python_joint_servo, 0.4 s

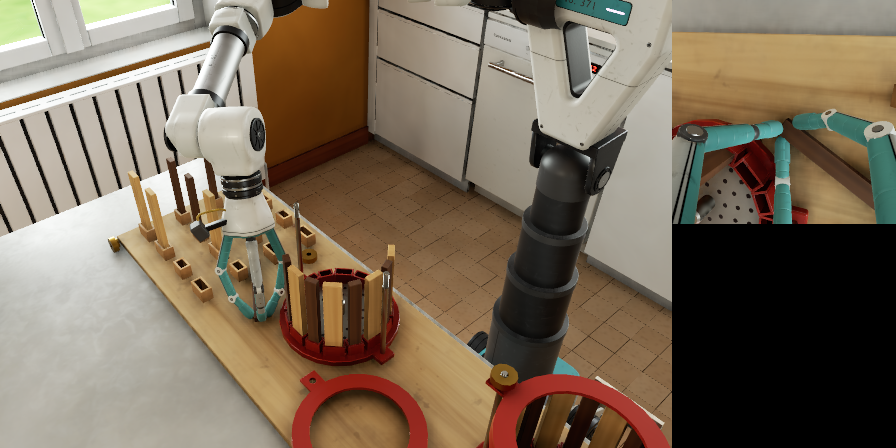R joints 90 46 -110 85 -80 55 -29, 591 -146 925, 13 27 -95, -42 -86 -30, 12, tips 0 -8 197, 16 7 198, -10 4 199. Torso joints 440. Base. Camera 906 454 1635, -48 -61 -62, -78 63 -2
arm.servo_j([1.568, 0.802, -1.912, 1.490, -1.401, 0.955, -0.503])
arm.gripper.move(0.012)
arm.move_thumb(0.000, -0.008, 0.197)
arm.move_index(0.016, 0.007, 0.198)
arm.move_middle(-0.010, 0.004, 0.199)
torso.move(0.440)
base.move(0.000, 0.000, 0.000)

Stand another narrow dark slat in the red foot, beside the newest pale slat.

arm.servo_j([1.561, 0.751, -1.905, 1.434, -1.392, 0.957, -0.480])
arm.gripper.move(0.000)
arm.move_thumb(0.000, -0.007, 0.197)
arm.move_index(0.007, 0.005, 0.196)
arm.move_middle(-0.001, 0.002, 0.196)
